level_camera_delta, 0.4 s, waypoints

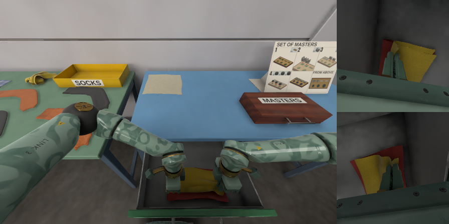R 218 558 101, 0 96 -27, -1 -27 -96, 3. L 18 564 101, 1 96 -27, -1 27 96, 2. Base. Head 0 46. Camera 1247, 0 72 70, 100 0 0

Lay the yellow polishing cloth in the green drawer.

R500518485497500500503 L500519486496500500498 B500500500 E499500
